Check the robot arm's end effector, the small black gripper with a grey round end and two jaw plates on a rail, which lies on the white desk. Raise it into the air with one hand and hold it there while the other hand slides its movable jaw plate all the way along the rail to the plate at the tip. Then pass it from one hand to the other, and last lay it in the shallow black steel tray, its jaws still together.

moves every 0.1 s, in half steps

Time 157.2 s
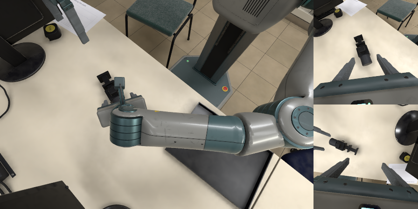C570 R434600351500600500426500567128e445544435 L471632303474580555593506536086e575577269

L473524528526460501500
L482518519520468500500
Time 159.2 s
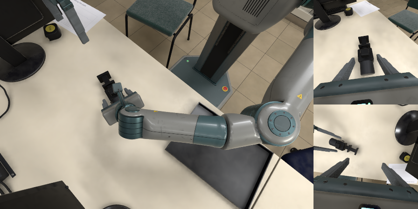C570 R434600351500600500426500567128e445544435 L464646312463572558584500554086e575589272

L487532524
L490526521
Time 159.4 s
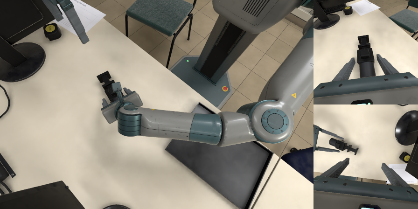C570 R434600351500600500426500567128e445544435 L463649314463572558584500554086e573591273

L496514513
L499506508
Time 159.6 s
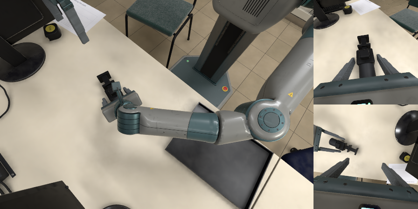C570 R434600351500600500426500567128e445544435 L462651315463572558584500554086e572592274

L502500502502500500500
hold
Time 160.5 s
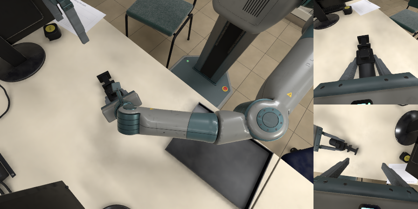C570 R434600351500600500426500567128e445544435 L462651315462572559584500554060e572593275

L504498499500500500490
R516496493500498500494 L504486501500500500490
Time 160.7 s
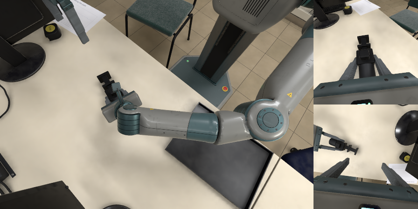C570 R434600351500600500426500567128e445544435 L462651315463572559584500554060e572592275

R536494480500494500500 L504464501
R563492465500488502494 L511438498500508500500
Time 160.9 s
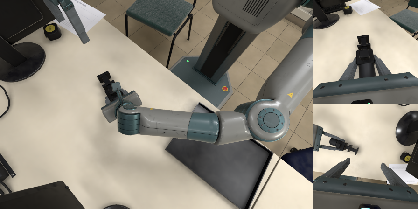C570 R436600350500600500425500566122e445543434 L462650315463572559584499554060e573592274

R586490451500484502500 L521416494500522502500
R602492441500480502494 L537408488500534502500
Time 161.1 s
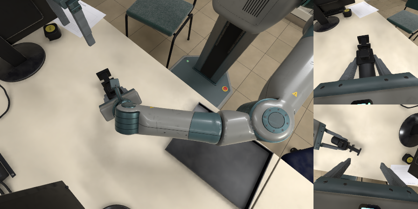C570 R442599347500600500422500563116e445543431 L463643315465572560586500550060e572588273

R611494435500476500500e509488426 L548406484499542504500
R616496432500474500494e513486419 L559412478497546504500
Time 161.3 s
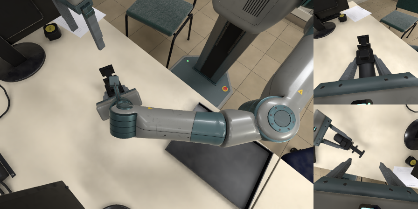C570 R451599341499600500418499558110e446542425 L467636313472572564592501540060e571584273

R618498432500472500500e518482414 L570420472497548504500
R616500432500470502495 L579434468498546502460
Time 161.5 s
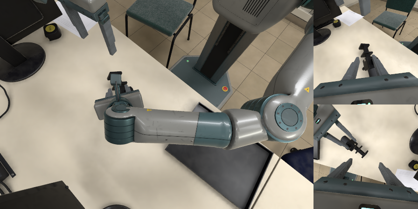C570 R461598335499600500414499551104e447540418 L472628311480572566596502527050e571580273

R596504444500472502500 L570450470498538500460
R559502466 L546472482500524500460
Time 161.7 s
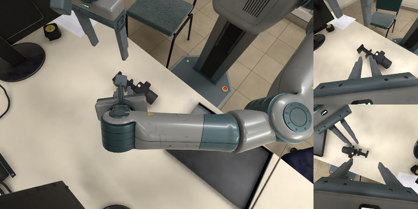C570 R470599330498600500410498543100e449539411 L478624308488573568599503515012e571577271

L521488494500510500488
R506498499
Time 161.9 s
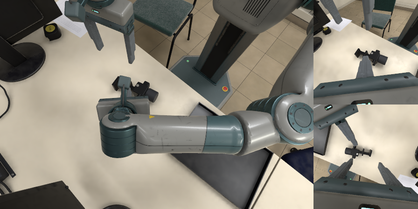C570 R473599328498600500408498540100e449539409 L480622307491572568599503510000e572576271

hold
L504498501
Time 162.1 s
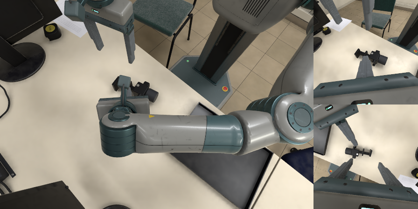C570 R473599328498600500408498540100e449539409 L480622308491572568599503510000e572576271

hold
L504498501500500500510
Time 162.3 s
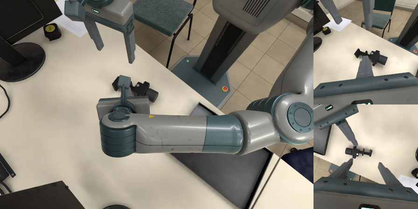C570 R473599328498600500408498540100e449539409 L480622307491572568599503511000e572576271

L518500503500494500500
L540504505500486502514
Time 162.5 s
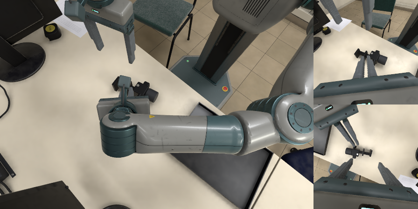C570 R473599328498600500408499540100e449539409 L481622308490573568599503511010e572577271

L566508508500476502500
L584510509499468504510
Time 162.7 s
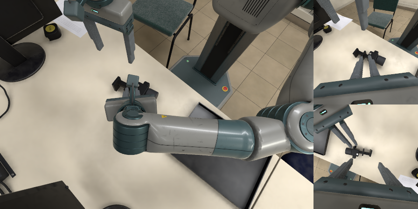C570 R473599328498600500408499540100e449539409 L485623308486573567598503517019e580578265

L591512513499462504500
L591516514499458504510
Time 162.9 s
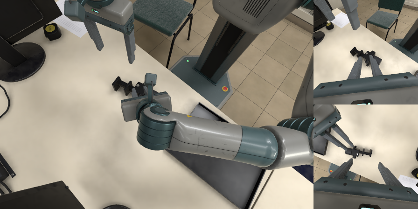C570 R473599328498600500408499540100e449539409 L493625309478573564596505528029e592580259

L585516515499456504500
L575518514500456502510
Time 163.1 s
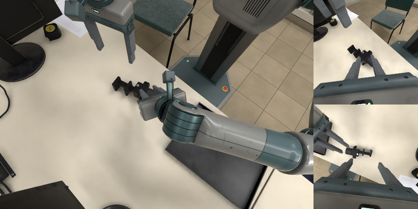C570 R473599328498600500408499540100e449539409 L500626310469573561592506540039e605581254

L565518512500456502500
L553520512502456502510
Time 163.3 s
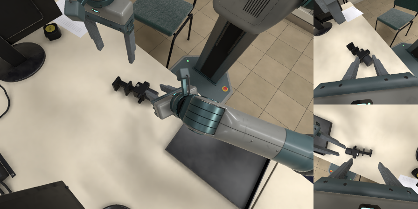C570 R473599328498600500408499540100e449539409 L506628311461573555585507552049e614581251

L543520510499456504500
L533522510499458504510
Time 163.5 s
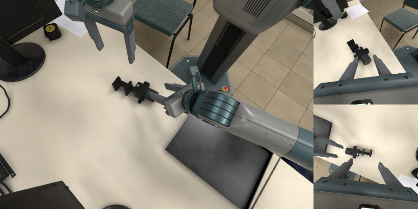C570 R473599328498600500408499540100e449539409 L509630312453573550578508563059e621581250

L521522508499458504500e538494495
L511524508499458504510e523504498
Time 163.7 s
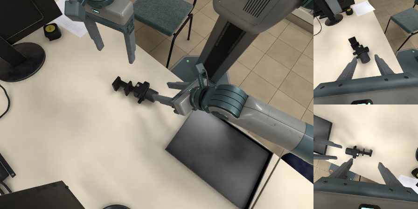C570 R473599328498600500408498540100e449539409 L512632312446573543569509572069e626580249

L501524506499456504500
L493524507499456504500
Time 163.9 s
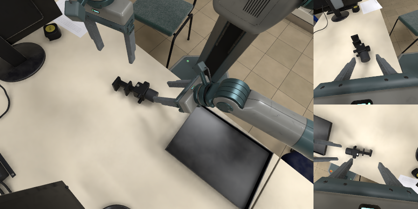C570 R473599328498600500408498540100e449539409 L512634312440572535559510580079e627581249

L489518504500466502500
hold
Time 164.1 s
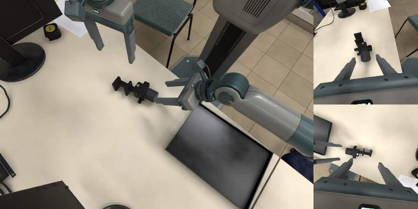C570 R473599328498600500408498540100e449539409 L511636313436572528549510586079e626585250

L496500501
hold
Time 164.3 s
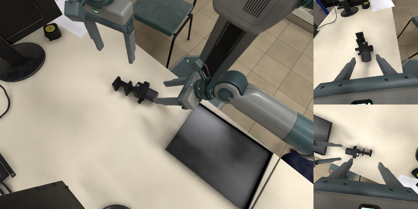C570 R473599328498600500408498540100e449539409 L510637313435572526547511588079e626586250

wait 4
L500500502
hold
hold
L502498502
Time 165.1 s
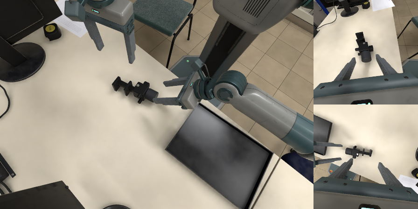C570 R473599328498600500408498540100e449539409 L510637313435572526547510588079e625586250

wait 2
L491520504
L478542508
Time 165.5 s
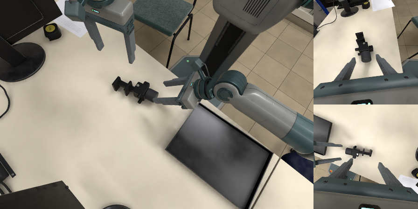C570 R473599328498600500408498540100e449539409 L510637313435572526547511588079e625586250

L470562511
L465562512e467544516
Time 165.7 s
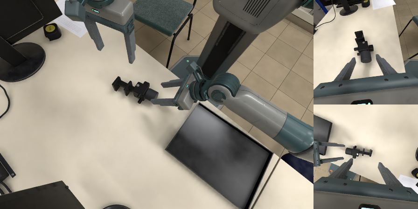C570 R473599328498600500408498540100e449539409 L507642314435572526547510588079e622590251

L467558512e467538516
L469550513500498502500e469532515
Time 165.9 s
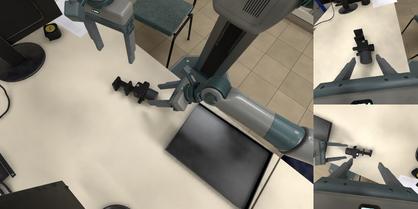C570 R473599328498600500408498540100e449539409 L504648315435572526547510588079e620593253

L474540511e473528513
L478530510e477524512
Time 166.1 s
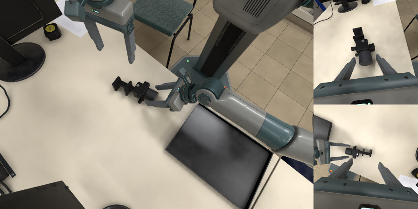C570 R473599328498600500408498540100e449539409 L502652316435571526547510588079e617596254

L485516505
L493508505
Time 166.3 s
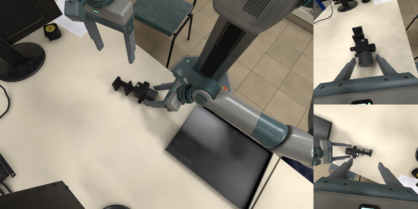C570 R473599328498600500408498540100e449539409 L500654317435571526546510588079e616598255

hold
hold
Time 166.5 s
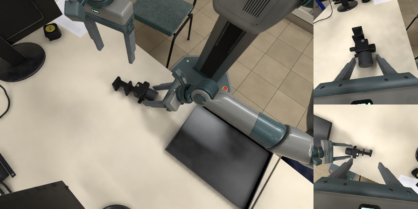C570 R473599328498600500408498540100e449539409 L500654317435571526546511588079e615598255

hold
L502498500500500500460
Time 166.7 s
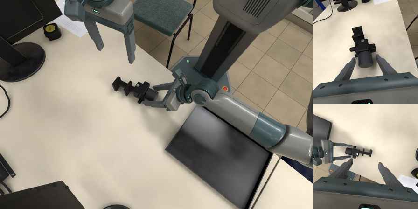C570 R473599328498600500408498540100e449539409 L500654317435571526546511588079e615598255

L502498500500500500460
L502498500500500500460
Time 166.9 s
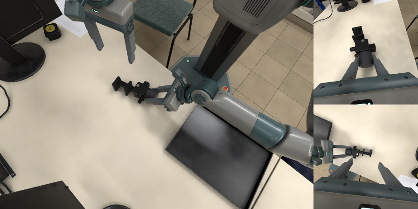C570 R473599328498600500408498540100e449539409 L500654317435571526546510588051e616598255

L502498500500500500460
R506498499 L502494500500500500490
R526500492499494506500 L504476499500500500490
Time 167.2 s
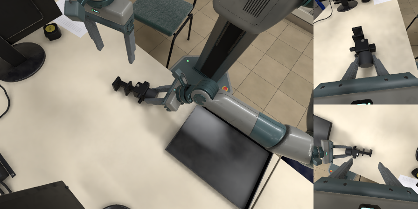C570 R473599328498600500408498540100e449539409 L500654317435571526546510588051e615598255

R550504483500486510496 L507456495502502498490
R578506472499478518500 L512440490509506494500
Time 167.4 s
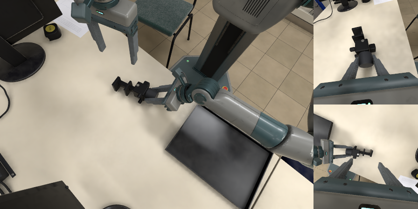C570 R475599327497600500408497539100e450538407 L500653316435572526546510588051e615596254

R596508463500472520500 L519434485521512487500
R608510457500468524500 L526434478530516483500e521450484
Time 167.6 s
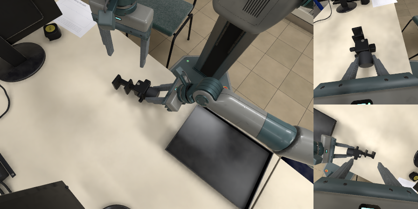C570 R484600324490599499405491530096e452537400 L501647315439573531550504587051e616590253

R610512453499466526497 L532436471536518480500e528476489
R608512455499464528500 L539440464538520481500
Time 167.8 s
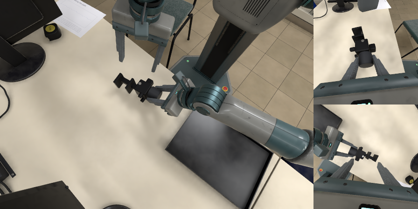C570 R493601319483598498404483521093e457535391 L504642313446574541554493584051e618587251

R600514455499462530500e570474395 L544442457538520481500
R591514458499462528500 L548444448538520481500
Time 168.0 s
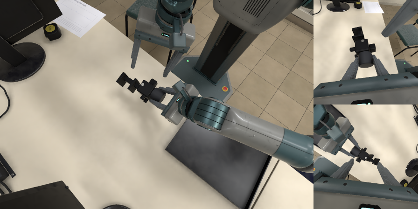C570 R502603315474596495404475510093e463532382 L507637309454572552558480579051e620586251

R580514460499462528496 L553446441538520479500
R572514462499462528500 L559448431538520479500
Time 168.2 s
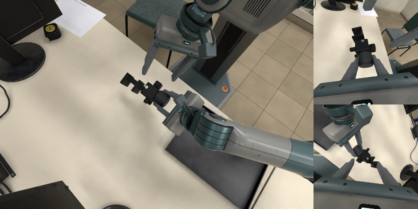C570 R509604311467594492406467500089e469530374 L512633304462568563561468572051e622587251

R561516464499462528500 L565450424536520478500
R551516465499462528500 L568454419534518480500
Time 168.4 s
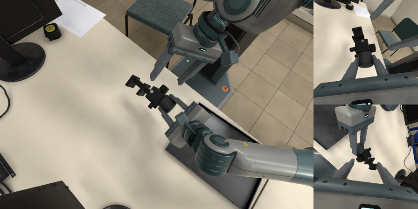C570 R514606308460591488410459489089e475529367 L517629298471563572563456564051e622587251

R543516467499462528497 L568460419532518479500
R534516470499462528500 L563464422530516483500
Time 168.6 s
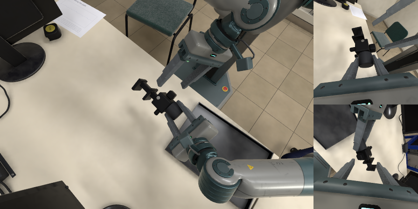C570 R518607305454587483415451479086e480529362 L523626290478557579563446556051e622587251

R525516472499462528500 L558470427527516485500
R517516473499462528500 L552474436523512488500
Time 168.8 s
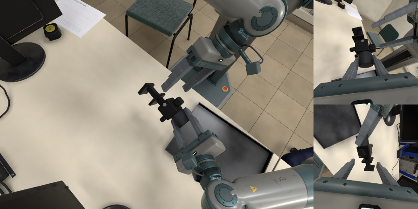C570 R521609302449583477423444470086e485529358 L528623284485552584563439549051e620587251

R509516475499464528496 L545480445518510489500
R498518475499462528500 L531486465512506492500
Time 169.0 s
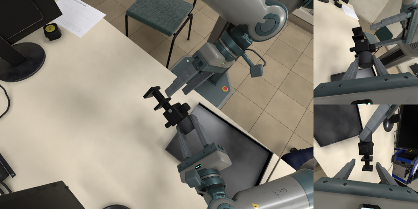C570 R522610300445578472431438462082e488528355 L532621278489547588562434543051e618586251

R491516480499464528500
R492512488498474520500
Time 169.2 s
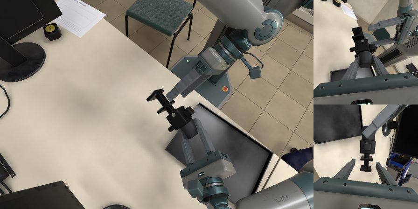C570 R521612297442574465441433455082e490528354 L534621276491545589561432541051e617586251

hold
hold
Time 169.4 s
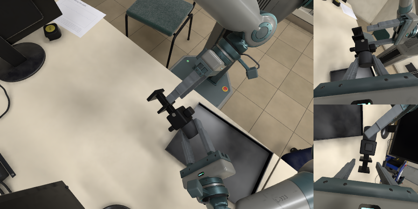C570 R521613297441571462447430452082e491528353 L534621276492545589561432541051e617586252

L502496502
L502496502502500502500
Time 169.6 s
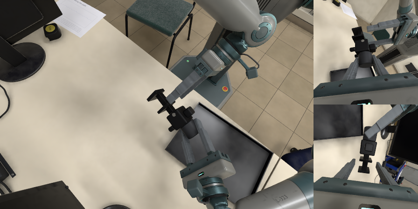C570 R521613296441571461447430452082e491528353 L534621276492545589561432541051e617586252

hold
hold
hold
